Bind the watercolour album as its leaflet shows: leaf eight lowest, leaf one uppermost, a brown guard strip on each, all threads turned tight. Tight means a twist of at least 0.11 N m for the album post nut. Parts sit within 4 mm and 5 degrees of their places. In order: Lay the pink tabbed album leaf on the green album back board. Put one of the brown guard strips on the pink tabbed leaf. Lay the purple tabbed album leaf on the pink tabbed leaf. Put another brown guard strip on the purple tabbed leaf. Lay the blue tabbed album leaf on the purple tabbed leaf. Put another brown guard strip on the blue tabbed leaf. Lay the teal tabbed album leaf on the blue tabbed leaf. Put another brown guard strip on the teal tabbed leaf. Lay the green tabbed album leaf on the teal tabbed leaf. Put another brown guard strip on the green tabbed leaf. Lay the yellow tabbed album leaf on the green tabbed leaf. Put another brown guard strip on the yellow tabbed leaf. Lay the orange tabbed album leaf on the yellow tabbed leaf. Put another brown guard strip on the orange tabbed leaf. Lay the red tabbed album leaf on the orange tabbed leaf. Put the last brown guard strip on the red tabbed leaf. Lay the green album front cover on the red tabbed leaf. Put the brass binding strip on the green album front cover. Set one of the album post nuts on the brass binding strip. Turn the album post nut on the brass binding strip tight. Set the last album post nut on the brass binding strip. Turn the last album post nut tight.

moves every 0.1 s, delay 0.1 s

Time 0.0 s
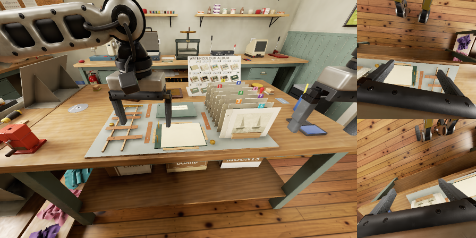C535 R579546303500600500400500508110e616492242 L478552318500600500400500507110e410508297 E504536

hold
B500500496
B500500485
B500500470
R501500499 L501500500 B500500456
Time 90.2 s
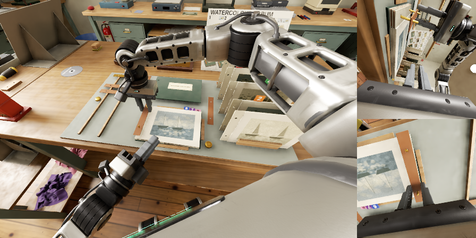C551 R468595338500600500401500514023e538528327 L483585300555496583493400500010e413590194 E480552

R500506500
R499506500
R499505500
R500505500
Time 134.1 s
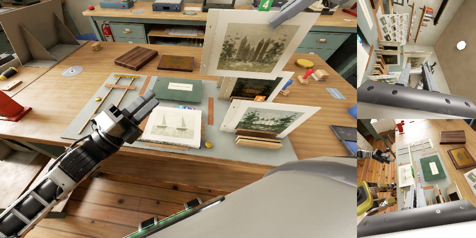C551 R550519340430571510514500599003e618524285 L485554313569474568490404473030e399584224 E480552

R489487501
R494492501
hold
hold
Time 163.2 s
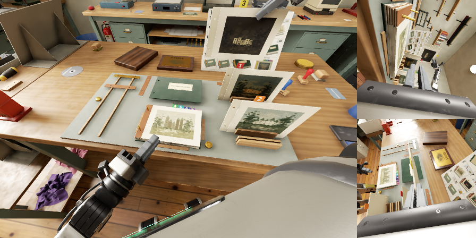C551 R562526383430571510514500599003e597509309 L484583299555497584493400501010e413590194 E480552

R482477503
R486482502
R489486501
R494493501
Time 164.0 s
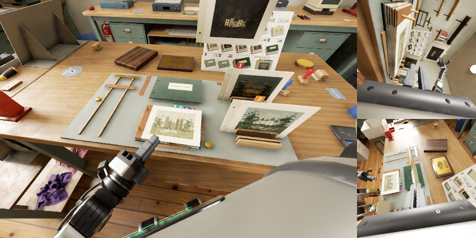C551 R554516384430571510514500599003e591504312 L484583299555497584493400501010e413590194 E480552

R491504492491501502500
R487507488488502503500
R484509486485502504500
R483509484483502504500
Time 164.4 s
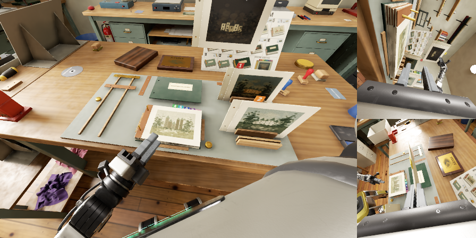C551 R548519379427568500517518597003e592507312 L484583299555497584493400501030e413590194 E480552

R481509484483502504500e502504499
R481508484483502505500
R482508484483502505500
R482509484483502504500
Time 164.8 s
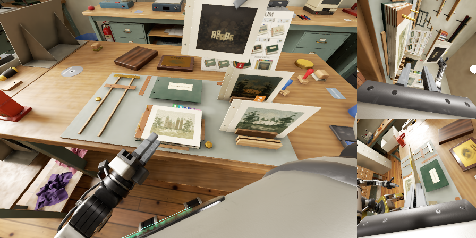C551 R539523371422560483518547586003e593509312 L484583299555497584493400501030e413590194 E480552

R482510485483503504500
R482510485483503504500
R482511484483502504500
R482512485483502504500
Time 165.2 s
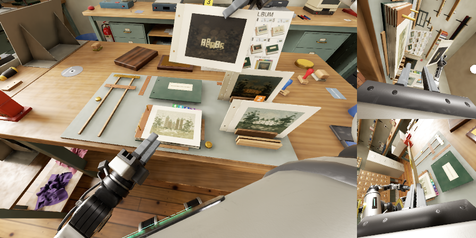C551 R532527365418551473517567573003e595513312 L484583299555497584493400501030e413590194 E480552

R482513485483502505500
R482514485482502505500
R482514486483502504500 L500498501
R483513487484502504500 L500489506503502500500
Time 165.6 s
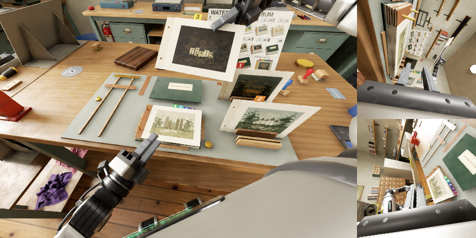C551 R522534358414535463514586549003e597518312 L484582300555496583493400500030e413590194 E480552

R484512488485502504500e502506499 L501477511507504500500
R486511490487502503500 L501466517511506500500
R489509491489502502500 L502458520513508500500
R492507493492501502500 L503455523513509500500
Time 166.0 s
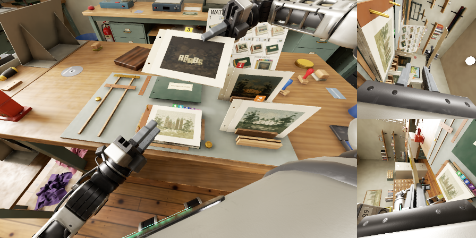C551 R517538354411525461511594533003e598521311 L484568306562484577492401486030e405589209 E480552

R494505495494501502500 L506457525512508500500
L513465527509506500500
R499501499 L520474527506503500500
R500500500 L522483525503501500500
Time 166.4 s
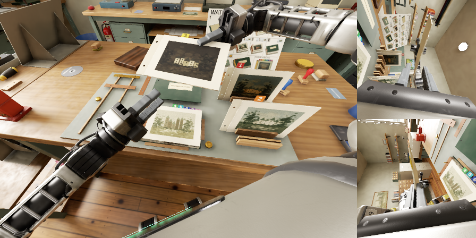C551 R515540353411521460510596528003e598522311 L491552319569474568490404473030e403585231 E480552

L520490521
R500499500499500500500 L515494516
L511496511
L506498506
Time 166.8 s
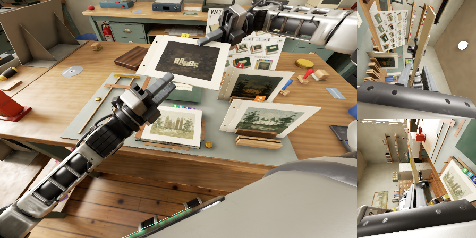C551 R515540353411521460510596527003e598522311 L497549326569474568490404472030e409586242 E480552

hold
R500500500
hold
hold
L500500500500500500470
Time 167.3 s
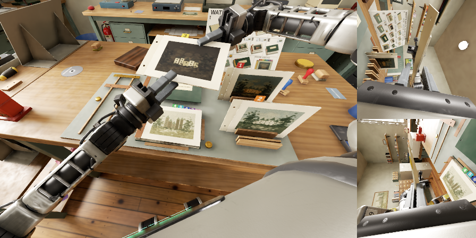C551 R515540353411521460510596527003e598522311 L498549326569474568491404473029e409586242 E480552

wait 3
L500500500
hold
hold
R500500500500500500527
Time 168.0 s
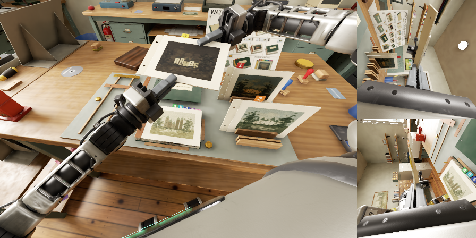C551 R515540353411521460510596527003e598522311 L498549326569474568490404472003e409586242 E480552

hold
hold
hold
R506499502
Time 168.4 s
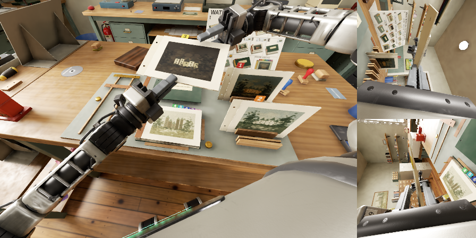C551 R515540353411521460510596527030e598522311 L498549326569474568491404473003e409586242 E480552

R517496507
R527494511501500500500
R534492513504499500500
R529494507508498498500 L499503498499500500500
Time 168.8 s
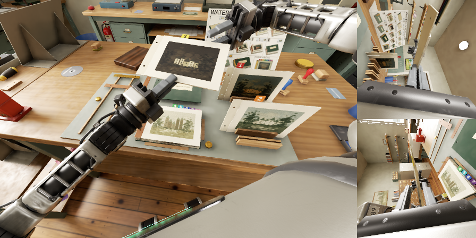C551 R526537357411522461510595530030e598522311 L498549326569474568491404473003e409586242 E480552

R514498495513498497500 L498509493497498500500
R503500487517498496500 L496515488496497499500
R501500486518498496500 L494520485494496499500
R500501487518497496500 L493525482492495500500
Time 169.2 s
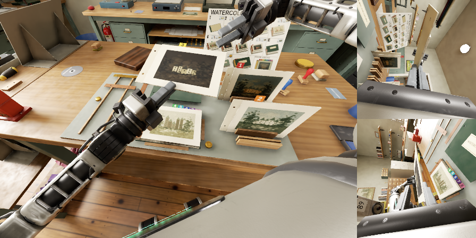C551 R530537353414538466515583554030e604521306 L496557320565480573492402481003e410589234 E480552

R500501487518497495500 L492528480491495500500
R500501486517498495500 L491529479491495500500
R501501486517498496500 L492529478491494500500
R501501487517497496500 L493528480492495500500
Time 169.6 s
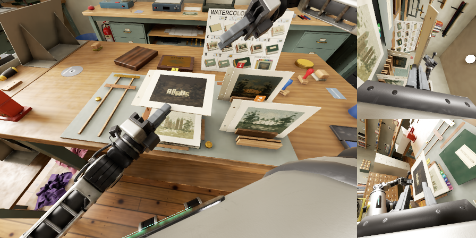C551 R530537347419552474517564575030e609520299 L492570311558491581493400494003e413593217 E480552

R501500488518497496500 L494528484494496500500
R500500488517498496500 L495526489496497500500
R500500488517498496500 L498524493497498500500
R501500488517497496500 L499521496
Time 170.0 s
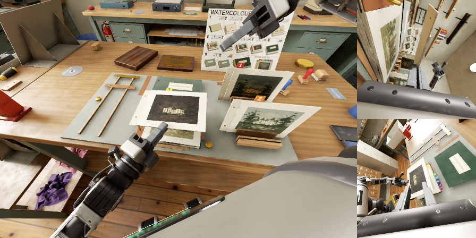C551 R530537342422561486518543588030e614521293 L490580307555496583493400500003e416594205 E480552

R501500488517497496500 L499518499
R500499488517498496500 L500514500
R500499489516498496500 L501510500
R501500490514498497500 L500507500
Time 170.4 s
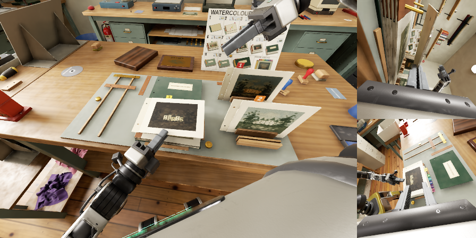C551 R530537336427569501516515598030e617523287 L490587306555496583493400500003e418594202 E480552

R501500491512498497500
R500499493510498497500 L500501500
R500499495507499498500
R500500497504499499500
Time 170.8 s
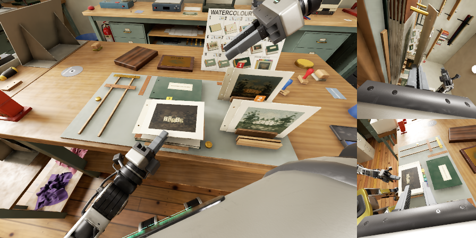C551 R531537333430571509514501599030e619524284 L490588306555496583493400500003e418594202 E480552

hold
R500500500501500500500
hold
hold
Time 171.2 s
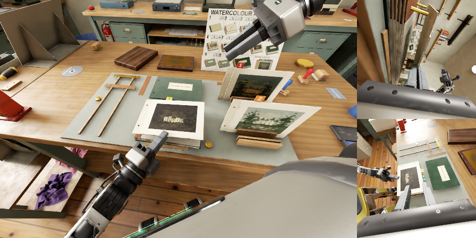C551 R531537333430571510514499599030e619525283 L490588306555496583493400500003e418594202 E480552

L499500501
L499501502
L499502502
L499502502500499500500
L499503502
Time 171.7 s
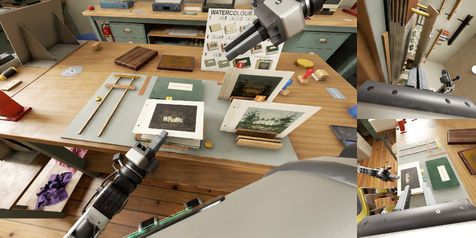C551 R531537333430571510514500599030e619525283 L490588307555497584493400500003e418595202 E480552

L499503501500500500500
L499503501
L500503500
hold
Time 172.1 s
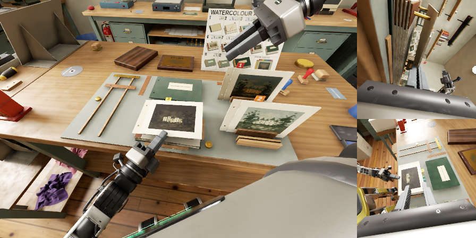C551 R531537333430571510514500599030e619525283 L489590308555497584493400501003e418595202 E480552

L500500500
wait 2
L500503500
L500507500
L500508500
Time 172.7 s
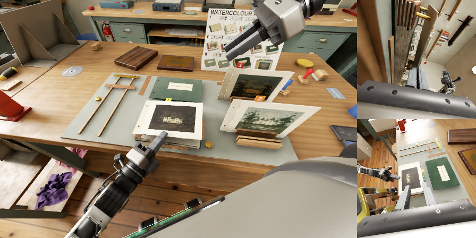C551 R531537333430571510514500599030e619525283 L489591307555497584493400501003e419595202 E480552

L500506500
L500503500
hold
hold
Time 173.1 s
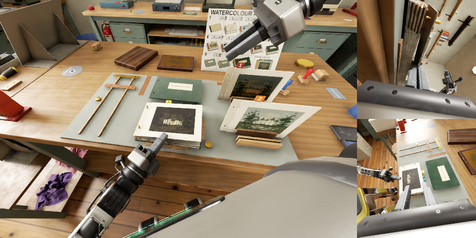C551 R531537333430571510514500599030e619525283 L489593308555497584493400501003e420595201 E480552

L500500500500500500510
L500500500500500500507
hold
hold
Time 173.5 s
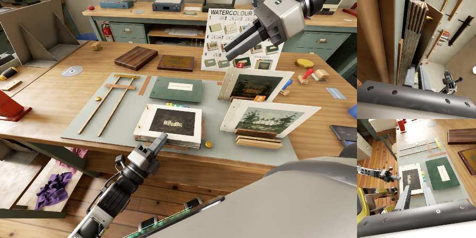C551 R531537333430571510514500599030e619525283 L489593308555497584493400501010e419595201 E480552

L499500498
L494500489
L488498481
L487484481
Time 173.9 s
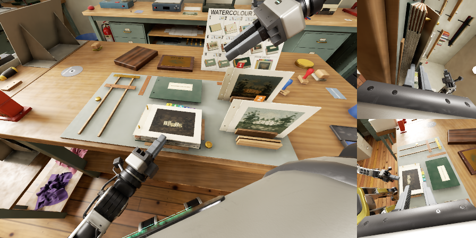C551 R531537333430571510514500599030e619525283 L486592302555497584494400501010e417593196 E480552

L489471488499501501500
L487472504496503505500
L484479518493505509500e449477546
L481488524490507512500e449468554
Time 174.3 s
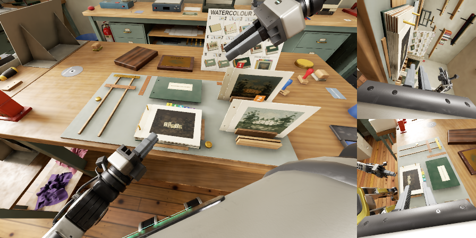C551 R531537333430571510514500599030e619525283 L480582304558506581501400506010e401585205 E480552

R500500500 L481496525489508513500e455461552
L480498525489507513500e463458547
L478498526490507514500e471456543
L479497525490508514500e477454540
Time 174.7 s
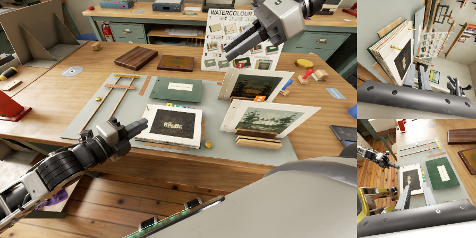C551 R531537333430571510514500599030e619525283 L470581317563534570526406523010e385567226 E480552

L479497525489507513500
L478496525489507513500
L478496524490508513500
L479497520490508513500
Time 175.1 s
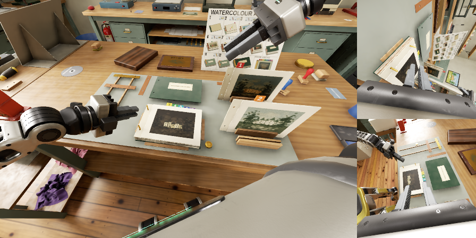C551 R531537333430571510514500599030e619525283 L462580326561554558545416532010e380549241 E480552

L479497516491509513500
L479498512492510514500
L479499508493510514500
L480501504494510514500
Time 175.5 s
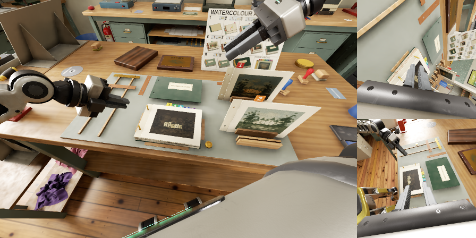C551 R531537333430571510514500599030e619525283 L452579332555573541565432533010e382542249 E480552

L480502500494511513500
L480502497495511513500
L480502496496511514500
L480502495496512514500
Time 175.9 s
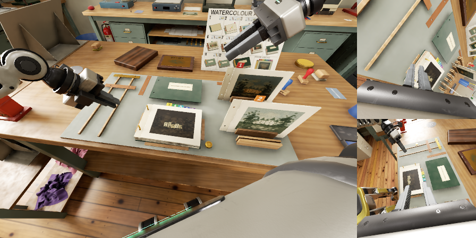C551 R531537333430571510514500599030e619525283 L443580331544586527583450525010e383537254 E480552

L479503495496512513500
L479503495495512513500
L479502495495512514500
L479502495496512514500
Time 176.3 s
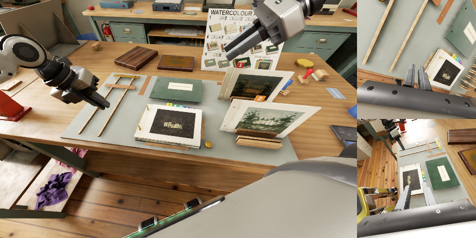C551 R531537333430571510514500599030e619525283 L433581328527596512596472509010e385533257 E480552

L479502495496512513500
L480501495496511513500
L481501496496510512500e503488505
L484501497497509510500e502491503
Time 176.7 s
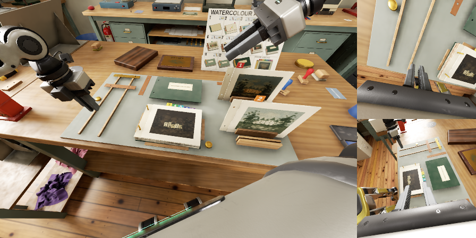C551 R531537333430571510514500599030e619525283 L424581326509599503599491494010e387530260 E480552

L486501497498507508500
L489501497498506507500
L492500499498504505500
L496500500499502503500
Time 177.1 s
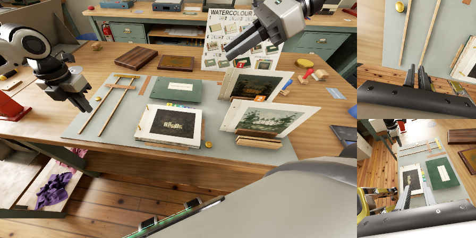C551 R531537333430571510514500599030e619525283 L420582326501600500599499486010e387528261 E480552

hold
hold
hold
B500500494
B500500483
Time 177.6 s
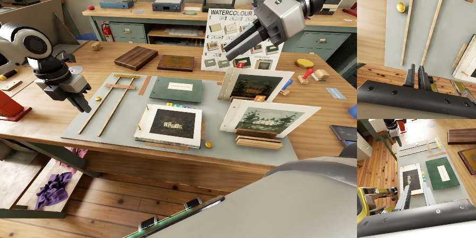C551 R531537333430571510514500599030e619525283 L420582326500600500599500486010e388528261 E480552

B500500470
R501500500 B500500459
L501500500 B500500449
R501500500 B500500441
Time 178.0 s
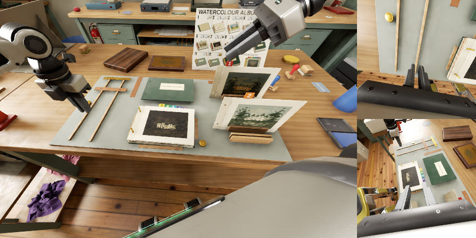C551 R531537333430571510514500599030e621525281 L420582326500600500599500486010e388528264 E480552

L501500500 B500500434
R501500500 L501500500500501500500 B500500429
B500500426
B500500424
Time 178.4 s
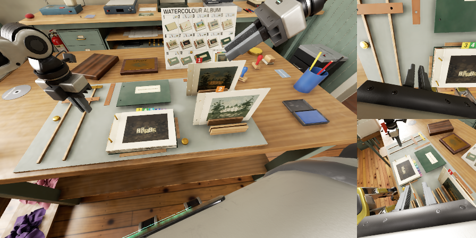C551 R531537333430571510514500599030e621525279 L420582326500600500599500485010e389528265 E480552

R500500499 B500500425
B500500428
B500500434
B500500440
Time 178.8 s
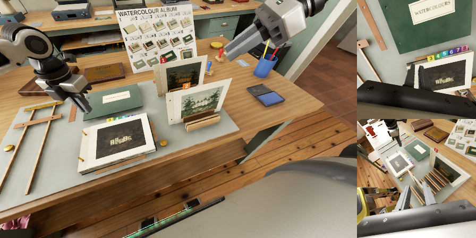C551 R531537333430571510514500599030e619525283 L420582326500600500599500485010e388528261 E480552

B500500448
B500500458
R499500500 L499500500 B500500469
B500500481
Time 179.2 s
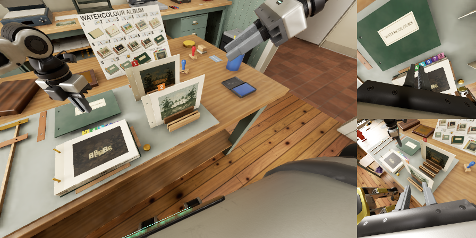C551 R531537333430570510514500599030e620525282 L420582326500600500599500485010e388528262 E480552

R499500501 L499500500500499500500 B500500492
R498500501 L499500499
R499500500
hold
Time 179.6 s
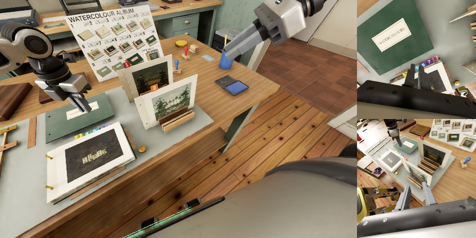C551 R530537333430571510514500599030e619525283 L420582325500600500599500486010e388528261 E480552

hold
hold
L488501499500496500524
L475503497500492500500
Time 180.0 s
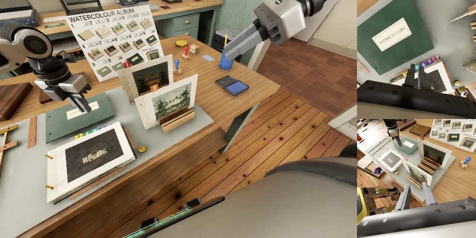C551 R531537333430571510514500599030e619525283 L416582325500600500599500490034e387528260 E480552

L464505496500488500500
L457505496500486500500
L453505496500484500500
L451505495500484500500
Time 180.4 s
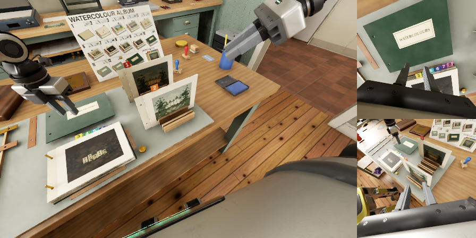C551 R531537333430571510514500599030e619525283 L399584323500600500600500509034e383529254 E480552

L451506495500484500500e493498487
L451506495500483500500
L451505495500483500500
L451506495500484501500
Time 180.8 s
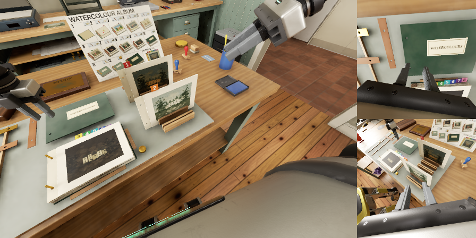C551 R531537333430571510514500599030e619525283 L375587321501600500593499537034e380530249 E480552

L454507496500486501500
L460508496500487500500
L472514497500490500500
L482519499500494501500
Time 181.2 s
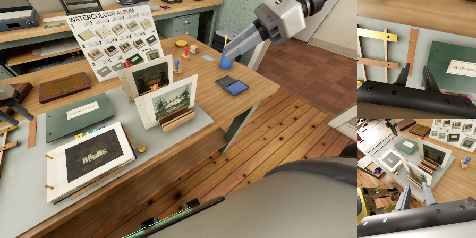C551 R531537333430571510514500599030e619525283 L360591319501600500586499552034e381532251 E480552

L491519500
L497515500
L500509500
L500503500
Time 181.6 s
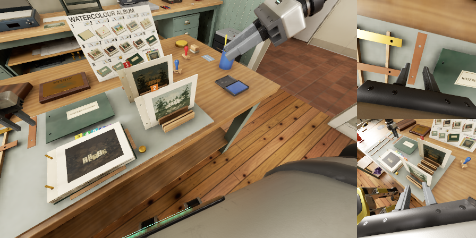C551 R531537333430571510514500599030e619525283 L358598319500600499584500554034e382535252 E480552

hold
hold
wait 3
L500501500500499500500
L499503500
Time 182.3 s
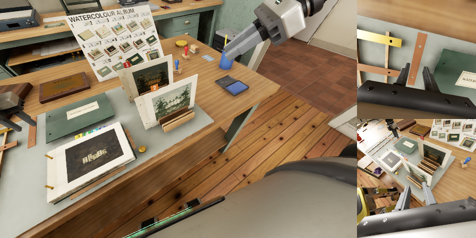C551 R531537333430571510514500599030e619525283 L358598319500600499584500554034e382535252 E480552

L499505500
L499506500501500500500
L499506499
L499505499
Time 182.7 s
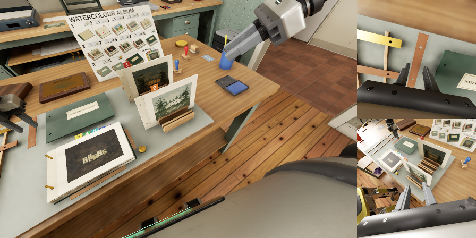C551 R531537333430571510514500599030e619525283 L357600319500600500584500554034e382536252 E480552

L500505500
L500506500
L500506500
L500506500
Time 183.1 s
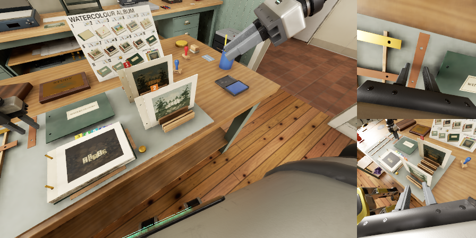C551 R531537333430571510514500599030e619525283 L357603319500600500584500554034e382537252 E480552

L500505500
L500505500
L500505501
hold
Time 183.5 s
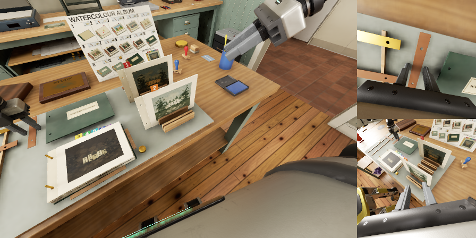C551 R531537333430571510514500599030e619525283 L357604319500600500584500554034e382538253 E480552

L500501500
hold
hold
hold
hold
